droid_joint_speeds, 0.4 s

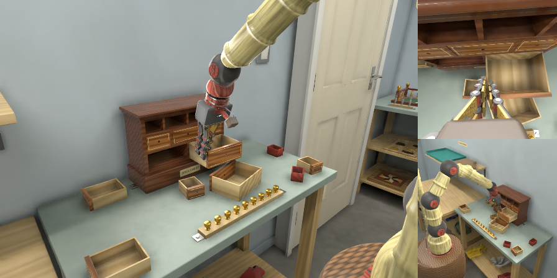R joints -18 -1 33 97 -3 30 6, 598 179 124, 34 8 -94, 26 -97 1, 3. Torso joints 93. Base. Camera -142 471 462, 86 -36 -35, -39 -92 0

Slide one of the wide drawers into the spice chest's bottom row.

[0.03, 0.02, -0.01, -0.02, 0.08, 0.01, -0.17, 1.00, 0.000, 0.000, 0.000, 0.000]
